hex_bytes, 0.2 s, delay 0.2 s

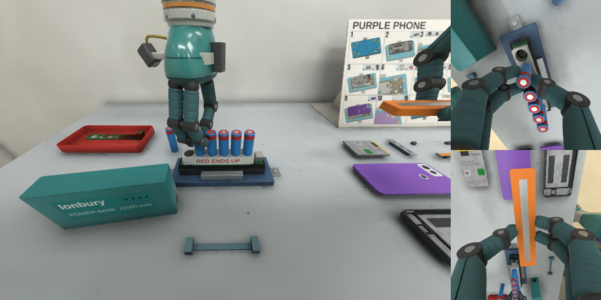R 263 66 176, -1 100 -1, 2 -1 -100, 18, tips 0 -18 145, 12 18 146, -12 18 146. L -43 141 222, -2 100 -6, 37 7 93, 8, tips 0 13 145, 12 -15 147, -12 -9 145. Base. Head 0 38. Camera 236, 0 62 79, 100 0 0

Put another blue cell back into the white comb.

800800800800800800F82800800800800800800800800800801800806800800800F5D800847813800794820800800800800800800800800
